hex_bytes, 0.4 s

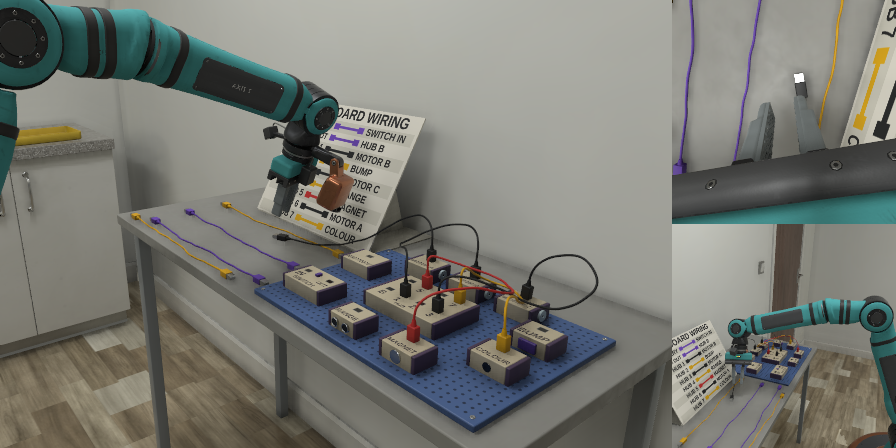R -112 358 1198, -29 94 17, 46 -2 89, 22. Camera 1199, 0 31 95, 100 0 0

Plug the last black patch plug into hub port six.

7DA8828EE800816836CD6
